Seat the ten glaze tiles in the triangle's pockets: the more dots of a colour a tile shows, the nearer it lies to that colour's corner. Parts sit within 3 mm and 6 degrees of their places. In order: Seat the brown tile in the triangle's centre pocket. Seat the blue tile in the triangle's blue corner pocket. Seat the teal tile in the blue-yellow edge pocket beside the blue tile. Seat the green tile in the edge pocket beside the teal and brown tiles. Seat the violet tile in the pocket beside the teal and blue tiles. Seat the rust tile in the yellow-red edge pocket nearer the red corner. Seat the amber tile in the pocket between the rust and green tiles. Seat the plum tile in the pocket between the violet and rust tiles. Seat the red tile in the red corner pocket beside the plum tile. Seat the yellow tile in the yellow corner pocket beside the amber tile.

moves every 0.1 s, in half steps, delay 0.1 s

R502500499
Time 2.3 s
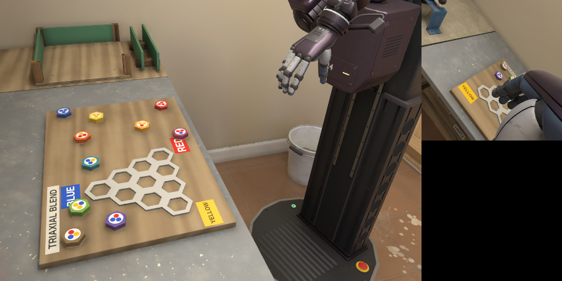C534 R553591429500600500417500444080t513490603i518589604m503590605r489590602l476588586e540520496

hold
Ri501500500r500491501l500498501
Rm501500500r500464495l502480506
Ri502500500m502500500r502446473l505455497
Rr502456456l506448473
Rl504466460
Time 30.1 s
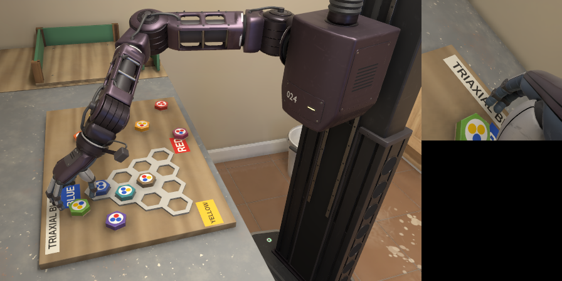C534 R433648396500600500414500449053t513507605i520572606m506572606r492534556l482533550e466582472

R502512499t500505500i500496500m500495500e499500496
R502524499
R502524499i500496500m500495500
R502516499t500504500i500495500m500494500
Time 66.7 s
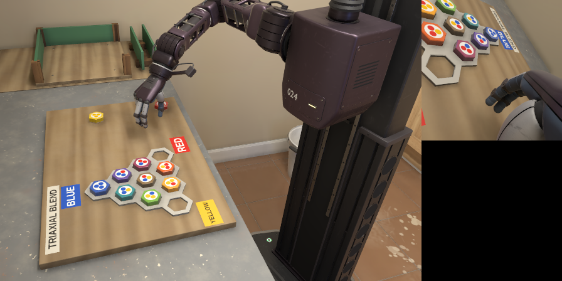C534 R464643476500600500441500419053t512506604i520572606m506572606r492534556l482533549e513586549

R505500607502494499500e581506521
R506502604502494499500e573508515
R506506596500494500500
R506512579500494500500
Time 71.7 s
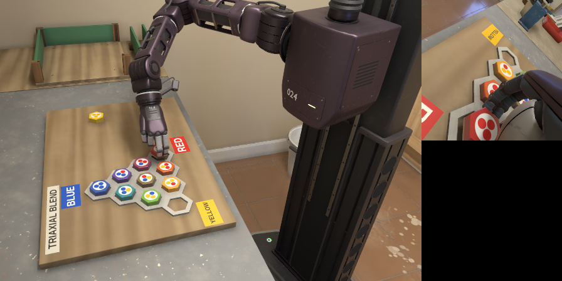C534 R472650447500600500531500405035t512514604i520561605m505561606r492535547l482535543e482581526

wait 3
R502498499
R504498499
R504498501
hold
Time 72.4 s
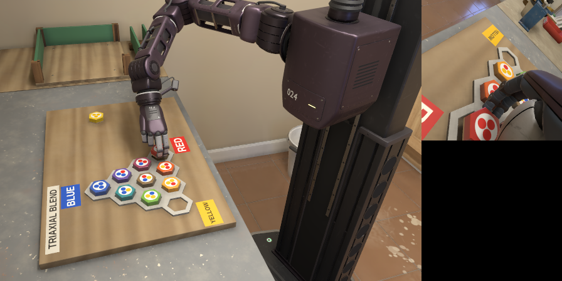C534 R472650447500600500532500405035t512514604i520561605m505561606r492535547l482535543e482581526

R502498499
hold
hold
R501502498
R501506498
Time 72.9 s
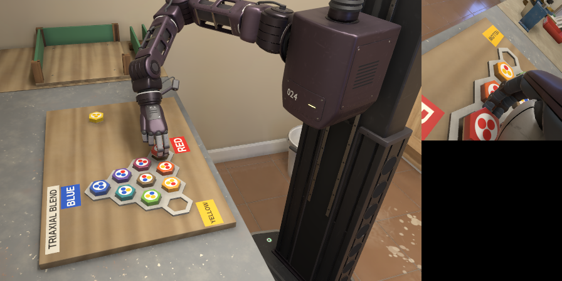C534 R472650447500600500532500405035t512514604i520561605m505561606r492535547l482535543e482581526

R503510497t502516497i498493499m500490496r500501500
R501512498
R501512498
R502508499
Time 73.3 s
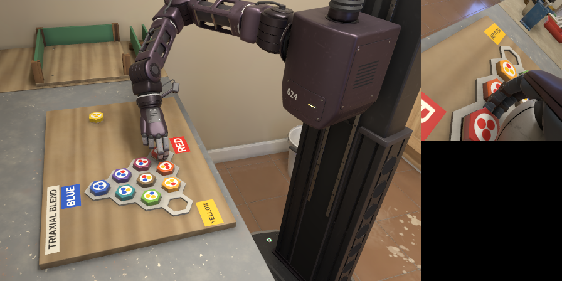C534 R472652447500600500532500405035t513513604i519561605m505561605r492536547l482535543e482581525

hold
Rt500517497i500494499m500492498
hold
hold
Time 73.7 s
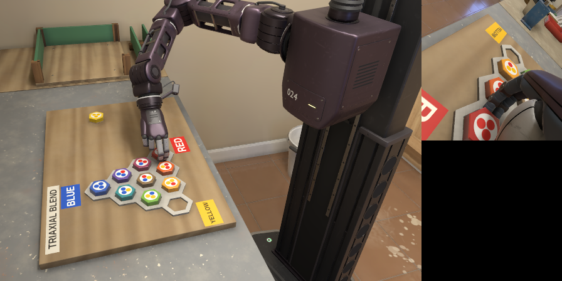C534 R472653447500600500532500405035t513513604i519561605m506560605r492536547l482535543e482581525

R501498498
R501494496500498500500
R501490496
R503488495500496500500
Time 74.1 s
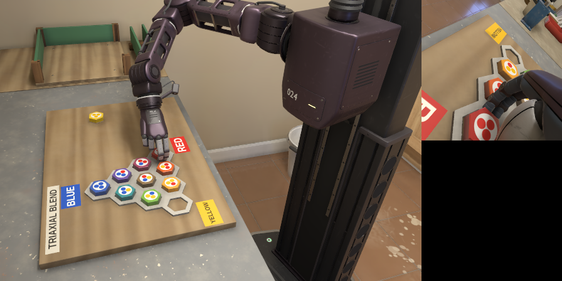C534 R472652447500600500532500405035t513513604i520561605m506561605r492536547l482535543e481581525

R503488495500496500500
R501494496500496500500
R501502496500496500500
R501508498500496500500
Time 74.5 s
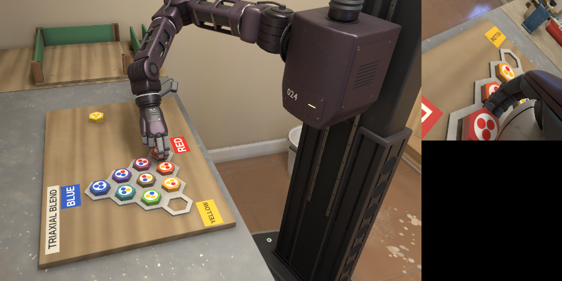C534 R472651446500600500535500406035t513513604i520561605m506561605r492536547l482535543e481581524

R501512498
R502510499t499517497
hold
R501500498
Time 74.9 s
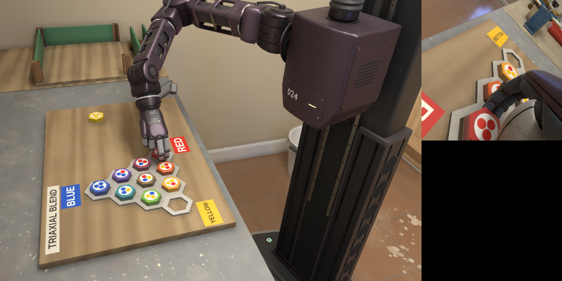C534 R472652446500600500536500407035t513513604i520561605m506560605r492536547l482535543e481581524

hold
R499500498
hold
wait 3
R500498500500506500500
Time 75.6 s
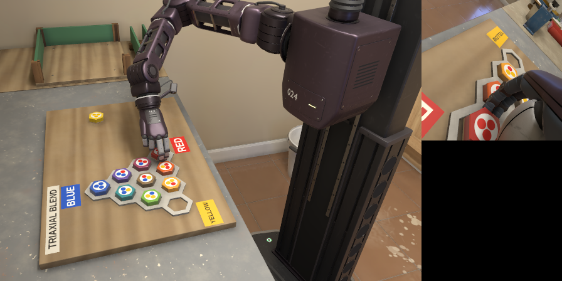C534 R472652446500600500536500407035t512513604i520561605m506561605r492536547l482535543e481581524

R500498500500510500500
R502504499
R504508499t502517497
R502508499
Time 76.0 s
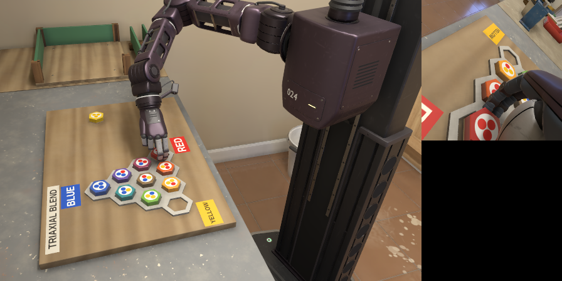C534 R472652446500600500532500405035t511513604i520561605m506561605r492536547l482535543e481581524

R502508499
R501500498
hold
R502500499
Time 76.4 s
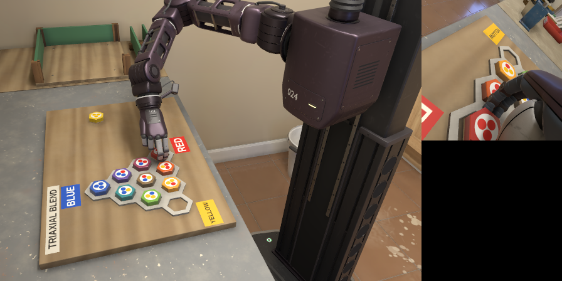C534 R472652446500600500532500405035t512513604i520561605m506561605r492536547l482535543e481582524

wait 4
R502498501
R503496503502500501500
R503498503
R502500501
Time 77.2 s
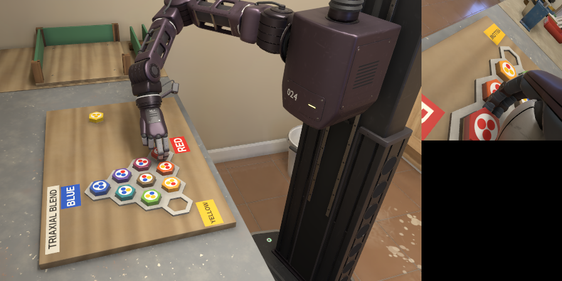C534 R472651446500600500532500405035t512513604i520561605m506561605r492536547l482535543e482581525

R502506501
R502508499
R502508499
hold
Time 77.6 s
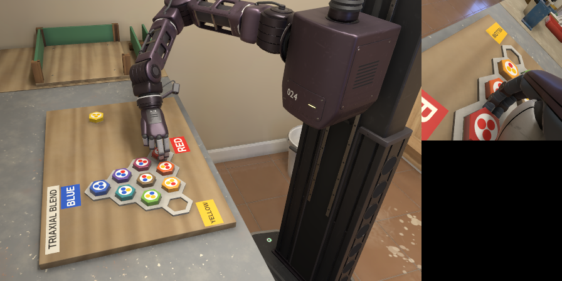C534 R472652447500600501532501405035t512513604i520561605m506561605r492536547l482535543e482582525

hold
Rt501511499i500497500m499494499
Rt500502500i500499500m500499500
Rt500498500i500502500m500502500
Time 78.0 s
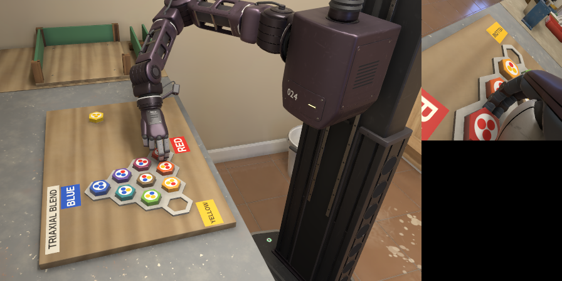C534 R472653447500600501532501405036t512513604i520561605m506561605r492536547l482535543e482582525

R501500498t500496500i500504500m500504500
Rt500493500i500510500m500510500r500499501l500500501
R501496498t500493500i500512500m500512500r500499504l501498502
R498480501500504500500t500497500i500511500m500512500r500499503l500498504
R491464507500510500500i500504500m500509500r500498503l500499503
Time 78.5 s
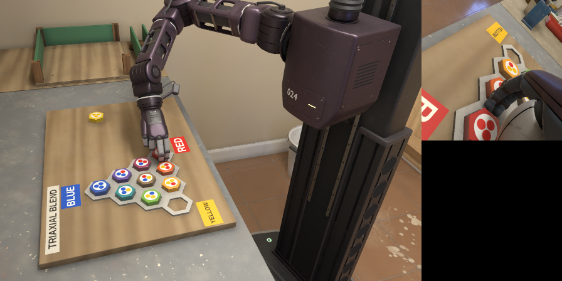C534 R472652447500600501532501405050t512506605i520570605m506568605r492535549l482534544e482582525

R468456526500518500500t501501500i500499500m500502500r500499504l500500502
R443462547500522500500t501501500m500497500r500499504l500500501
R422474561500526500500l500500501
R417490567500526500500l500500501
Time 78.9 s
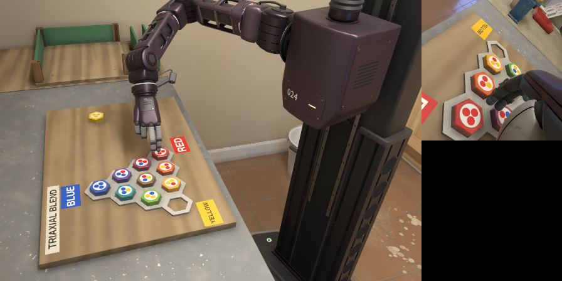C534 R466645452500600500521500402055t513506605i520573605m506575605r492534553l482533547e486581530

R413498568500526500500r500500501l500500501
R411500568501526502500l501500503
R411498568501526502500
R413498568501526502500
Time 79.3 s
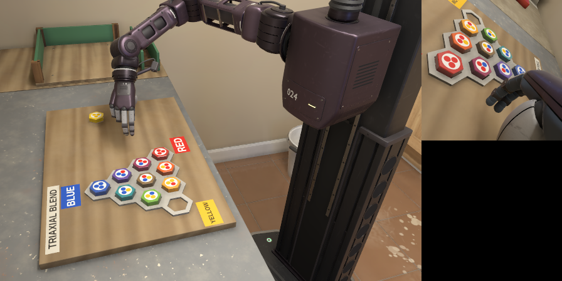C534 R448644466500600500503500400054t513506605i520572605m506573605r492534555l482533549e489581534

R414500570502526501500
R413500568502526501500
R422504561500526500500e478496479
R433508552501526502500
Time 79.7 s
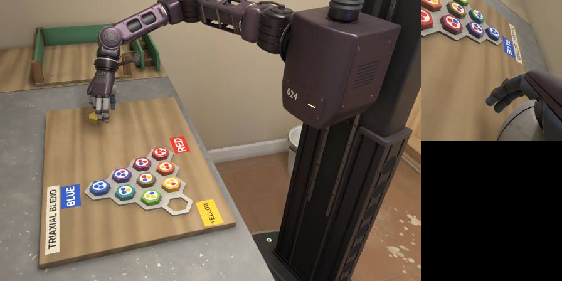C534 R430644480500600500485500401054t513506605i520572605m506573605r492534555l483533550e488581532

R455516533502520501500
R476522519502516501500
R491516507
hold
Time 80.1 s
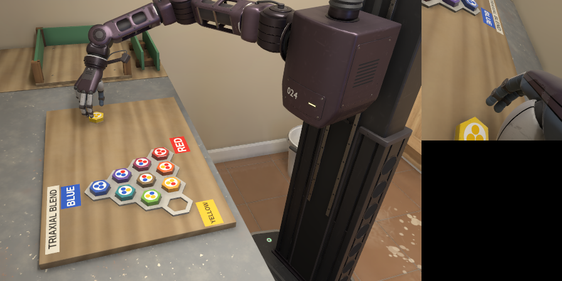C534 R420647488500600500471500404054t513506605i520572605m506573605r492534555l483533550e484581528

hold
hold
hold
R502512499t500505500i500495500m500495500
R502524499500502500500
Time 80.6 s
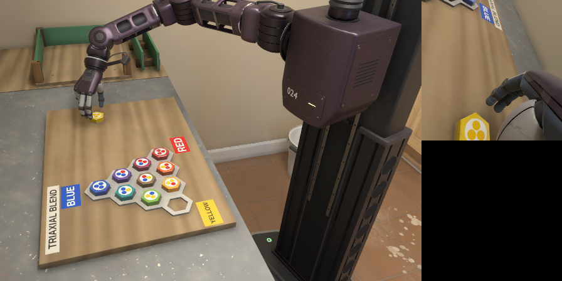C534 R420648489500600501469500405054t513506605i520572605m506573605r492534555l483533550e484582528

R501526498i500495500m500495500
R501518498t500504500i500495500m500495500
Rt500504500i500495500m500495500
Rt500504500i500495500m500495500
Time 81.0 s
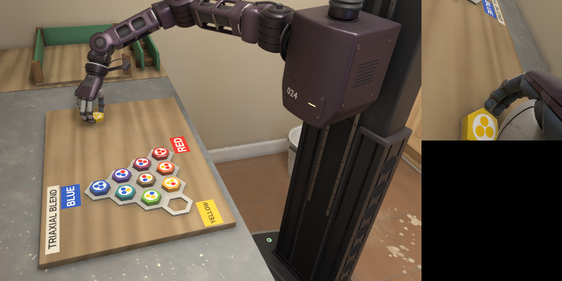C534 R419652489500600501469500405043t513511605i520567605m506567605r492534555l483533550e484583527

Rt500504500i500495500m500495500
Rt500499500i500499500m500498500
Rt500506499i500498499m500498499l500500499
Rt500512498i500496499m500496498r500500498l500500498
Rt501517497i499493499m499494498
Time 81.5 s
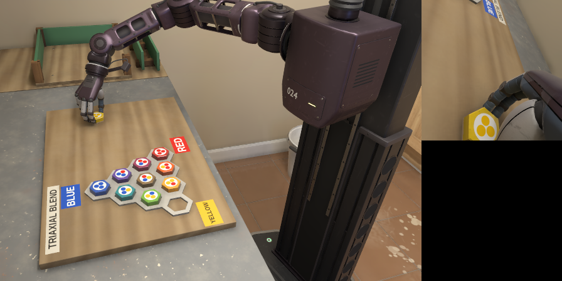C534 R420652489500600501469500405038t513512605i520563605m506563605r492534555l483533550e483583527

Rr500500497l500500498
R502496499i499491498m499492498l500500498
R501492498m500492498r500500498
R505476495500496500500r500500498l501500498
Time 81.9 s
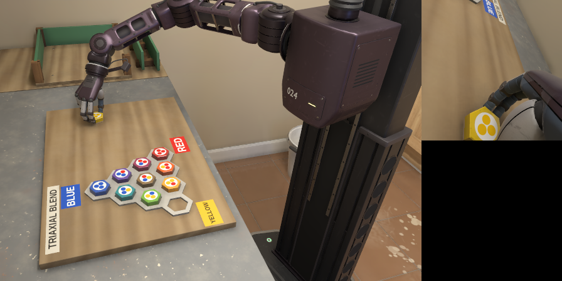C534 R420652489500600501469500405035t513515604i519562605m505563605r492534552l482533548e484583527

R509460489500492500500t501516497i500492499r500500498
R528454465500488500500
R547460439500486500500r500500498l500500498
R562474423500484500500
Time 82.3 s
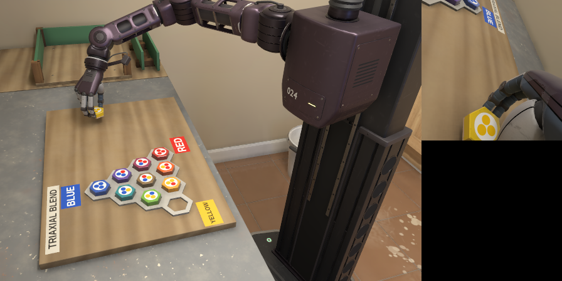C534 R422646486500600500473500404035t513514604i520562605m505562605r492533550l483533546e485581529

R568488415500484500500
R569496412500484500500r499501499l500501499
R571498412500484500500
R571500412499482498500
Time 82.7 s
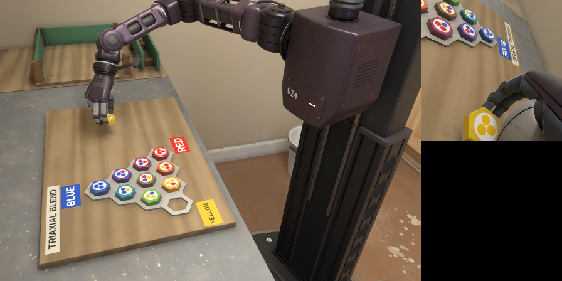C534 R434643470499600501484501401035t513514604i520562605m505562605r492533549l482533544e487581531

R571500412499482498500
R571500412498484499500r500501499l500501499
R571500412498484501500
R571500412500484500500
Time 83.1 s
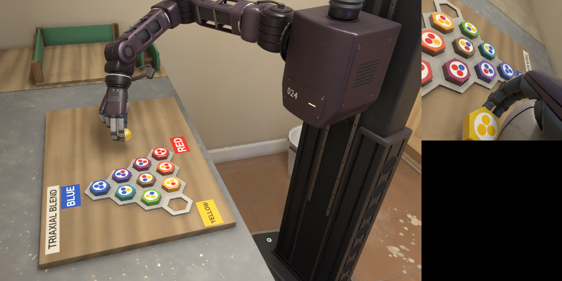C534 R448643452500600501496501400035t513514604i520562605m505562605r492534548l482534544e483581527

R570498410500482500500
R570498410500482500500
R571500412500484500500
R570500414499484498500
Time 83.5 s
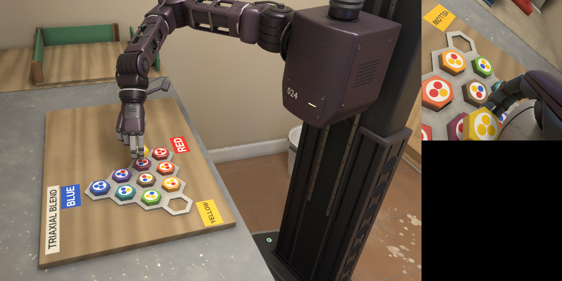C534 R462643434499600501508501400035t513514604i520562605m505562605r492535547l482535543e477581518

R569500412498484499500
R571500412498484501500
R570504414500484500500
R562512423500484500500
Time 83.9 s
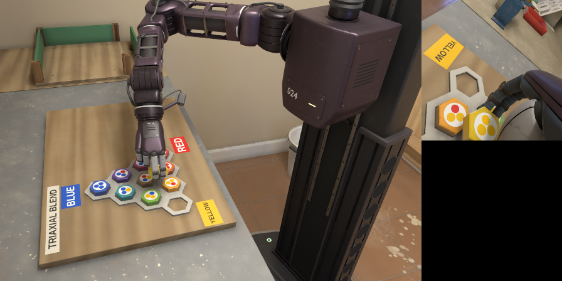C534 R476643416500600500519500402035t513514604i520562605m505562605r492535547l482535543e470583503

R551522436500484500500
R532528460498486501500
R517530481498490501500e490454451
R507520496
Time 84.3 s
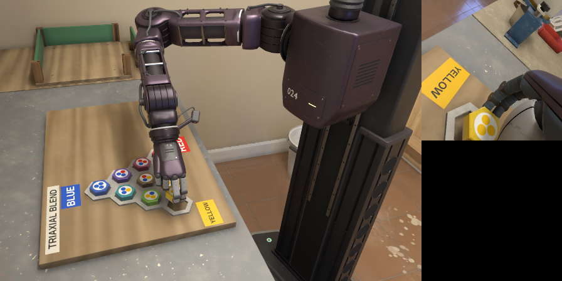C534 R486647403500600501529501404035t513514604i520562605m505562605r492535547l482535543e466586488

hold
hold
hold
Rt502516497i498492498r500501499
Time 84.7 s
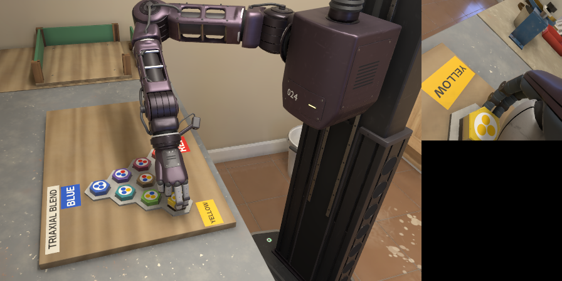C534 R487650403500600500531500405035t513514604i520562605m505562605r492535547l482535543e466579484

R502500499
R502504499500498500500e499494496
R500508500e498496494
R502510499
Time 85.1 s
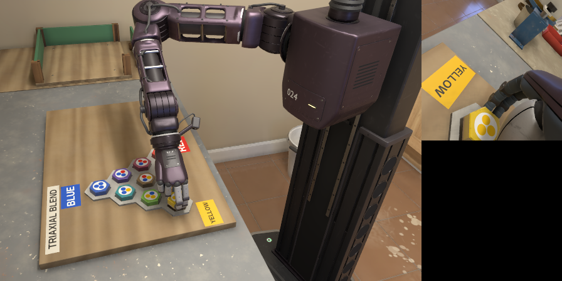C534 R487650403500600500532500405035t513514604i519562605m505562605r492536547l482535543e466579483

R502512499
R502510501
hold
hold
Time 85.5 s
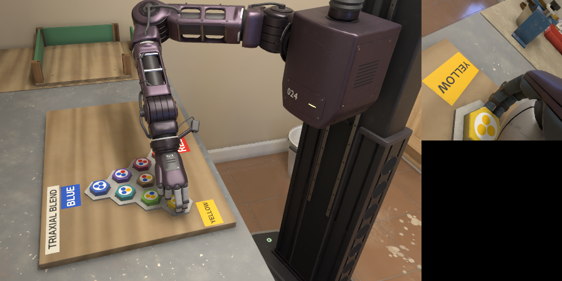C534 R487653403500600500532500405035t513514604i519562605m505562605r492536547l482535543e465580483

hold
Rt500510498i500495499m500496499
R502500499500498500500t500502500i500499500m500499500
Rt500498500i500502500m500502500
Rt500496500i500504500m500504500
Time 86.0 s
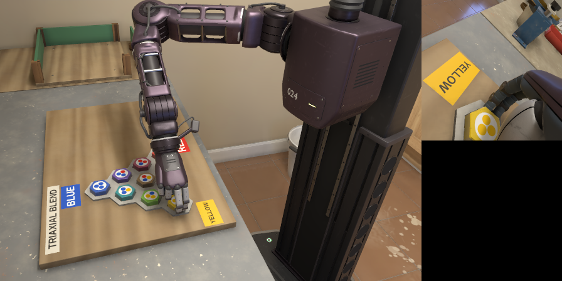C534 R487653403500600500533500406037t513513604i519563605m505563605r492536547l482535543e465580483

Rt500493500i500508500m500509500r500499501l500499501
R502496499t500490500i500512500m500511500r500498503
R502478499500504500500t500493500i501512500m500510500r500499505l500498504
R502456499500508500500t500497500i501506500r500499504
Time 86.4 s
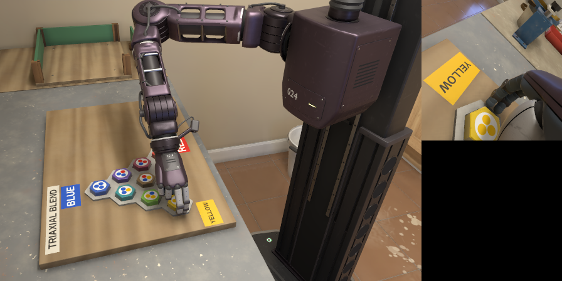C534 R487652403500600500533500406055t513505604i519573605m505572605r492534548l482534544e465580483

R501426502500514500500i501500500m500501500l501498503
R500406506502518499500i500498500r500501503l501500504
R495394520500522500500r500500504e512438544
R489400536500522500500r500500503
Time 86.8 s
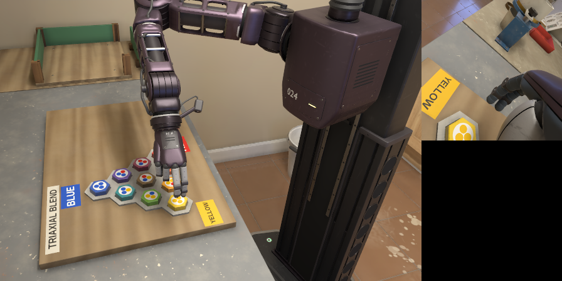C534 R486637404500600500523500403059t513504604i520575605m505575605r492534553l482532548e466573487

R482418561500522500500l500500501
R473446582502520499500
R467472598502520499500
R465490605502520499500
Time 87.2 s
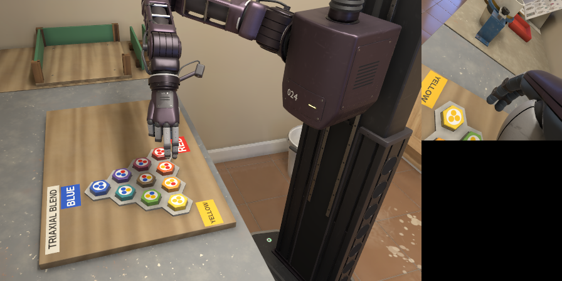C534 R481622418500600500508500400058t513504604i520575605m505575605r492534555l482533550e471566503

R467500598501520502500
R472502585501520502500
R480500562502516499500
R487500541502512499500
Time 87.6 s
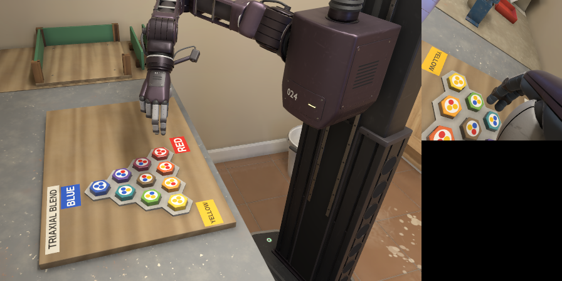C534 R475622437499600499493499400058t513504604i520575605m505575605r492534555l482533550e481572524

R493500521
hold
hold
hold
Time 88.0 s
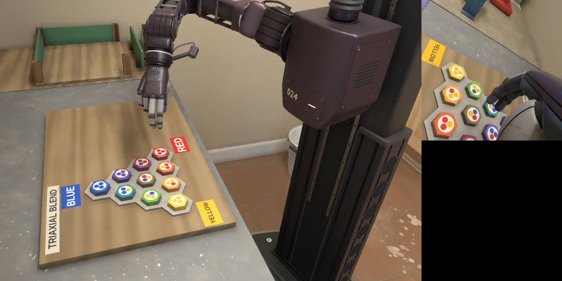C534 R474622441500600500490500401058t513504604i520575605m505575605r492534555l482533550e485574529

hold
hold
hold
hold
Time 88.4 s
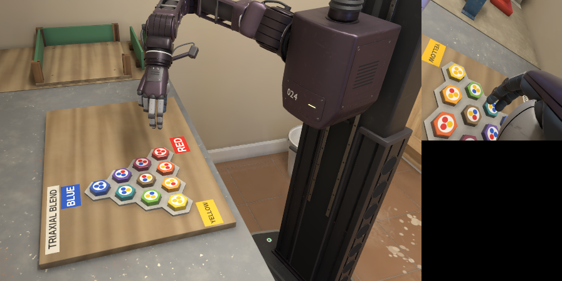C534 R474622441500600500490500401058t513504604i520575605m505575605r492534555l482533550e485574529

hold
hold
hold
hold
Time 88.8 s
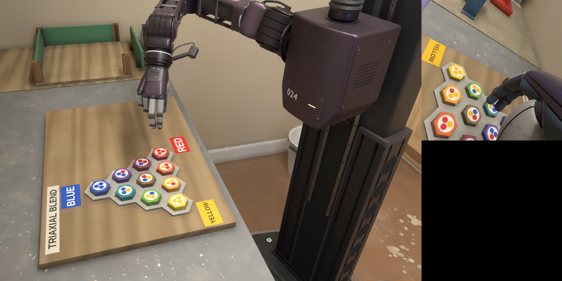C534 R474622441500600500490500401058t513504604i520575605m505575605r492534555l482533550e485574529

done
